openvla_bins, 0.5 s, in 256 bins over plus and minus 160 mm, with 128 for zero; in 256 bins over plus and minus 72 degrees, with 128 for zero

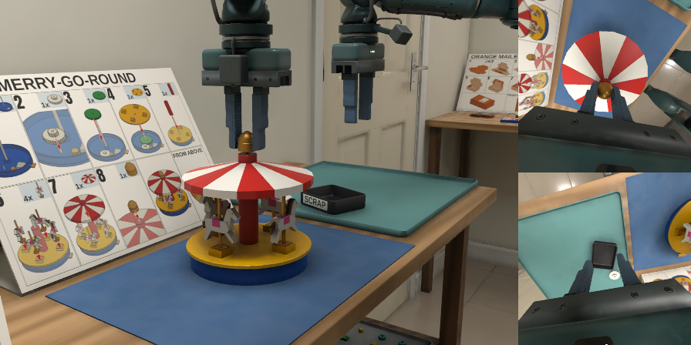R 172 -101 948, 2 98 22, -59 19 -79, 44. L -16 -44 738, 1 98 21, 90 9 -44, 25. Base. Camera 293, -1 -98 -22

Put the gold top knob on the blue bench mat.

128 128 128 128 128 128 101 128 128 127 128 138 130 92 128 128 128
